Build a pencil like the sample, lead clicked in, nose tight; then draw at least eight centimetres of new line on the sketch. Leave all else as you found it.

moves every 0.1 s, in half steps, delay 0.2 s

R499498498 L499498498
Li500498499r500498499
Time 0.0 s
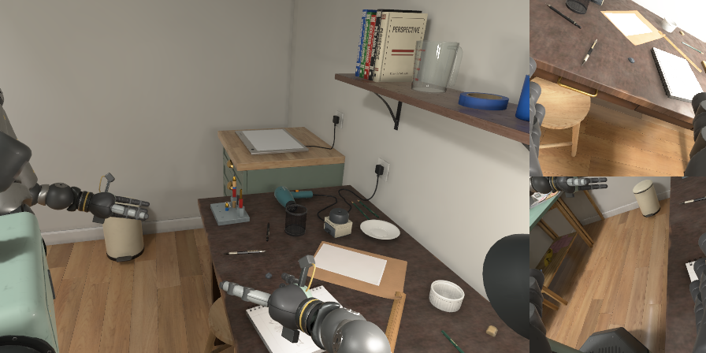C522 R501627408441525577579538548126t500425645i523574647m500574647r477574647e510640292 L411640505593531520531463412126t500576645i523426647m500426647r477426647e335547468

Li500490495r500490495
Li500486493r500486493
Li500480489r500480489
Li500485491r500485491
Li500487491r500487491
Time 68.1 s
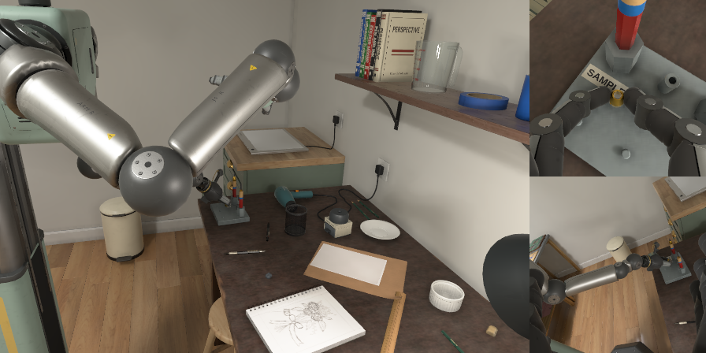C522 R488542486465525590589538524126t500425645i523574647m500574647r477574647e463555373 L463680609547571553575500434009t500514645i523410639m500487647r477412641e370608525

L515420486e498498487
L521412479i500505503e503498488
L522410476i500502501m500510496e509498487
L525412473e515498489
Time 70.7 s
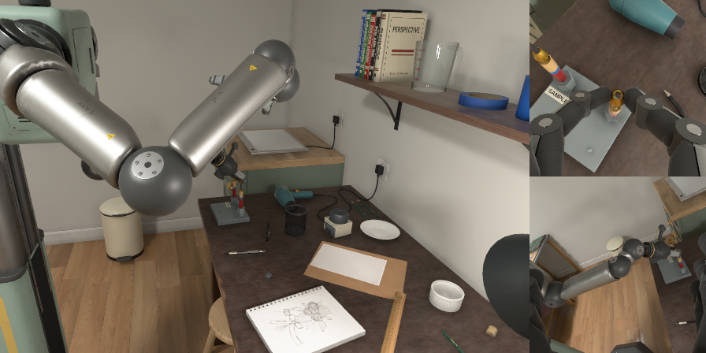C522 R488542486465525590589538524126t500425645i523574647m500574647r477574647e463555373 L479647592546571553575500434009t500514645i523416643m500487647r477413641e375607521

L497510499
L496510500
L496508502
L498508501
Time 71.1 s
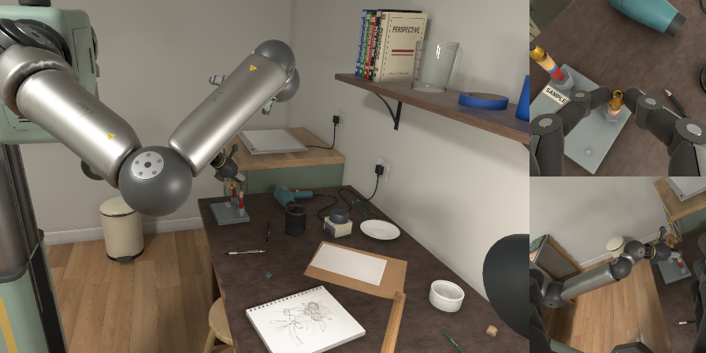C522 R488542486465525590589538524126t500425645i523574647m500574647r477574647e463555373 L480649591547571553575500434009t500514645i523416643m500487647r477413641e375607521

L498510501
L498510501
L498510501
L498508501
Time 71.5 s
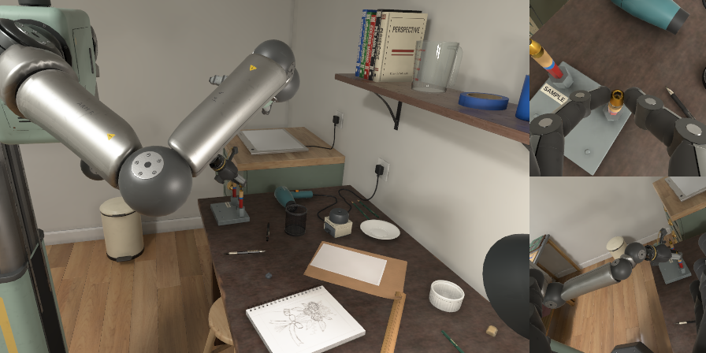C522 R488542486465525590589538524126t500425645i523574647m500574647r477574647e463555373 L479651592547571553575500434009t500514645i523416643m500487647r477413641e375607521

L498508501
L498508501
L496508502
L496506502
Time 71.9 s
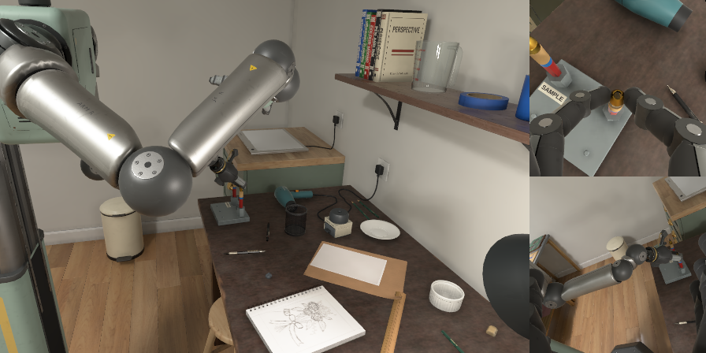C522 R488542486465525590589538524126t500425645i523574647m500574647r477574647e463555373 L480654592547571553575500434009t500514645i523416643m500487647r477413641e375607521

hold
L498498501
L498498501
hold
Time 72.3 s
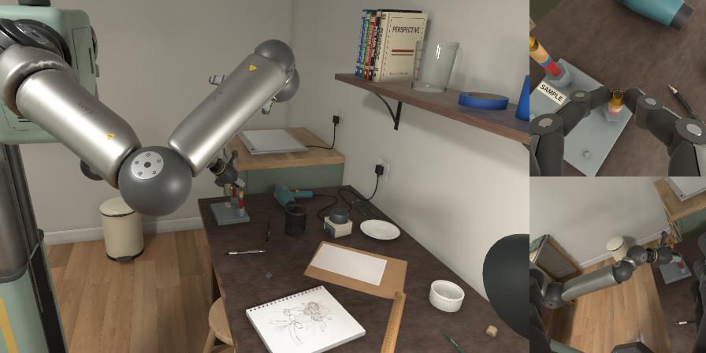C522 R488542486465525590589538524126t500425645i523574647m500574647r477574647e463555373 L479655592547571553575500434009t500514645i523416643m500487647r477413641e375607521

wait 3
Li500501500m500509497
Lt500501501i500502501m500502500r500501501
Lt500517505i500504502m500484505r500505503
Lt500540506i500507503m500457504r500510504
Lt500551502i500508503m500451502
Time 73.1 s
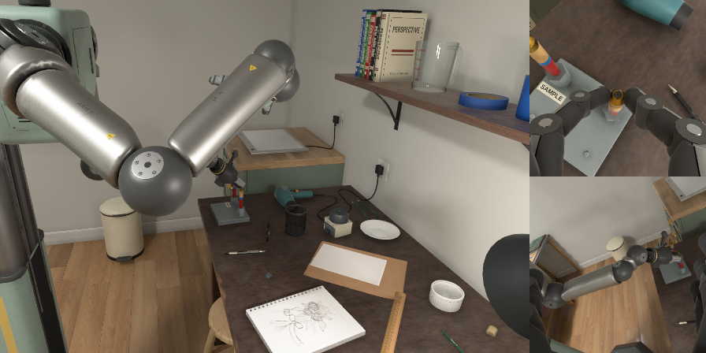C522 R488542486465525590589538524126t500425645i523574647m500574647r477574647e463555373 L479655592547571553575500434009t500514645i523417643m500487647r477413641e375607521

Lt500545497m500454495r500506502
Lt500530494r500504502
Lt500518494r500503501
Lt500511496
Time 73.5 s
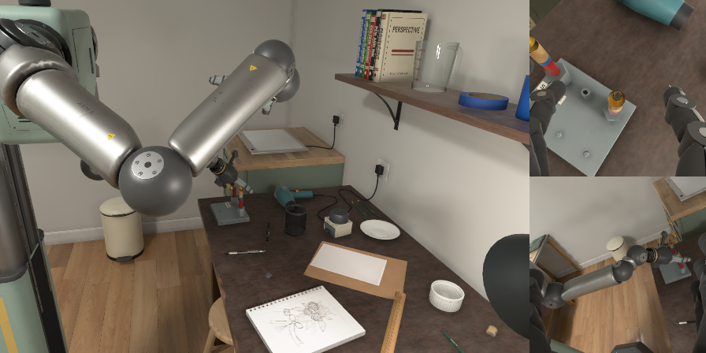C522 R488542486465525590589538524126t500425645i523574647m500574647r477574647e463555373 L479655592547571553575500434100t500558651i523425646m500440651r477423645e375607521

Lt500505497i500502500m500499499r500502500
L498500501496500502500t500498498i500505500m500504499r500505500
L498500501492500506500t500493499i500508500m500508500r500508500
L499498503485500514500t500491499i500510500m500510500r500510500
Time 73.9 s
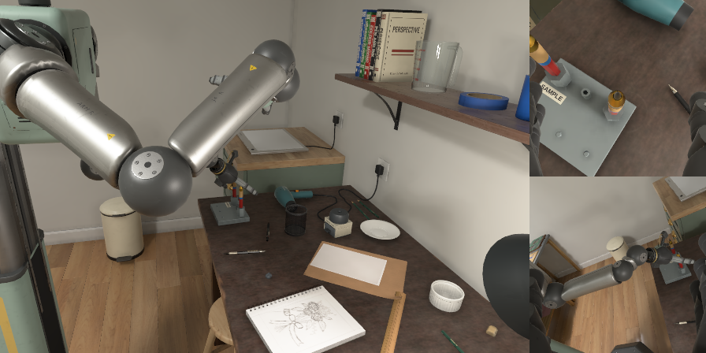C522 R488542486465525590589538524126t500425645i523574647m500574647r477574647e463555373 L479655592547571553575500434126t500574646i523426646m500427647r477426646e375607521

L502496504475500521500t500490500i500511500m500510500r500510500
L503498505467500529500t500491500i500511500m500510500r500510500
L504500503464500531500t500493500i500511500m500510500r500511500
L504498505464500531500t500494500i500511500m500511500r500511500
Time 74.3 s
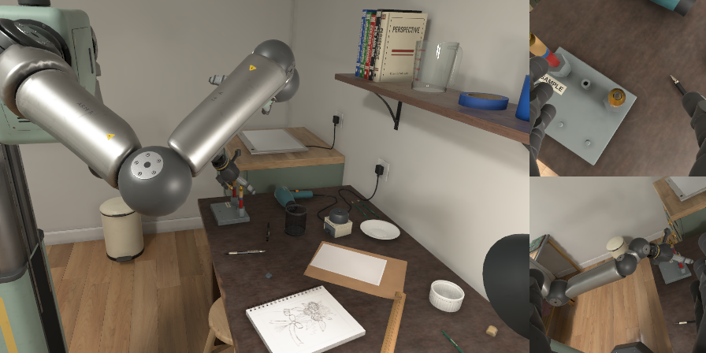C522 R488542486465525590589538524126t500425645i523574647m500574647r477574647e463555373 L480655592539581544575500434110t500565645i523438647m500438647r477437647e381607524

L504498505463500533500t500494500i500511500m500512500r500512500
L503498505464500532500t500493500i500511500m500512500r500511500
L501498506467500529500t500492500i500512500m500511500r500512500
L499498503475500521500t500491500i500512500m500511500r500512500
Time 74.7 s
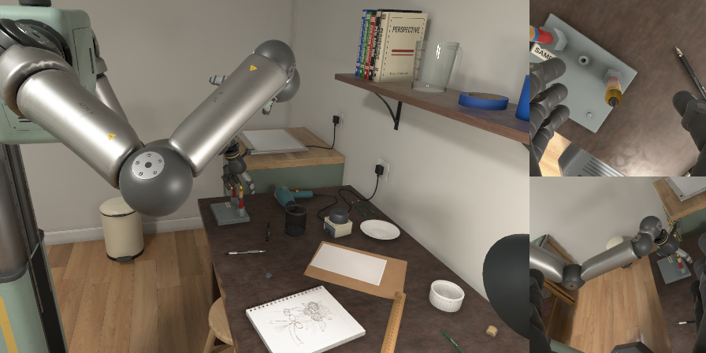C522 R488542486465525590589538524126t500425645i523574647m500574647r477574647e463555373 L480656592518596520575500434089t500557645i523451647m500451647r477450647e396602540

L500498500484496512500t500490500i500512500m500512500r500512500
L498498501491464504500t500490500i500512500m500512500r500512500
L498498501496422500500t500490500i500512500m500512500r500512500
L498498501498398501500t500490500i500511500m500512500r500512500
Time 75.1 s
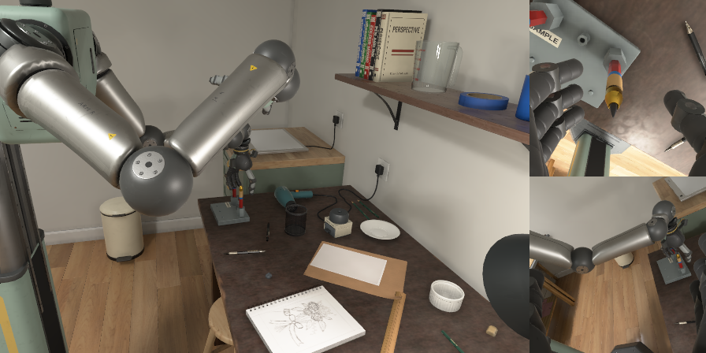C522 R488542487465525590589538524126t500425645i523574647m500574647r477574647e463555373 L481656592501600501576500435067t500549645i523465647m500464647r477464647e406596550

L498498501500392500500t500490500i500505500m500505500r500505500e533480495
L498498501500396500500t500489500i500505500m500505500r500505500e516490497
L496498502498394501500t500488500e511494499
L495498503500394500500t500487499i500502500e509494500
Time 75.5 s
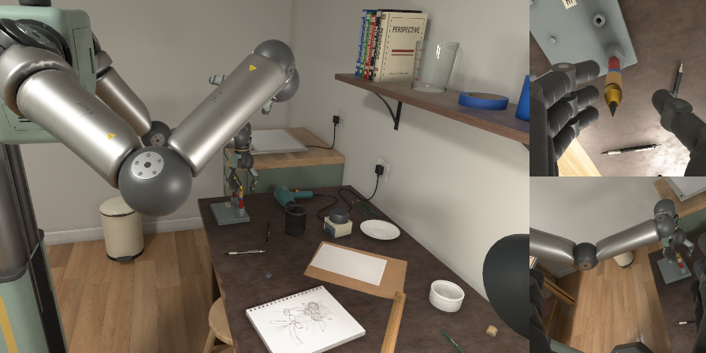C522 R488542486465525590589538524126t500425645i523574647m500574647r477574647e463555373 L481656593501600500600499499044t500538646i523477647m500477647r477477647e413592550

L496498502500394500500t500493498i500504499m500505499r500504499e510494498
L496498500498392501500t500498499i500501500m500501500r500501500e518488496
L496498502499392498500t500497500i500499500
L496498502500394500500t500493498i500502499m500502499r500502499
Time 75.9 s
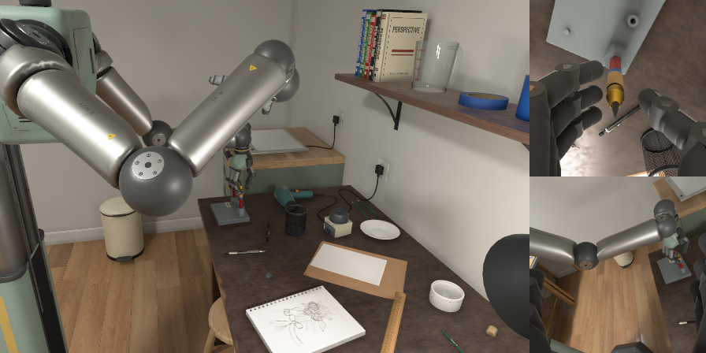C522 R488542486465525590589538524126t500425645i523574647m500574647r477574647e463555373 L481656593500600500570499571028t500526645i523480647m500480647r477480647e413592550

L496498497498398501500t500483494i500508497m500508497r500508497e541474483
L496496497500430500500t500500501i500499500m500499500r500499500
Lt500503502
L496496500500496500500i500495502m500495502
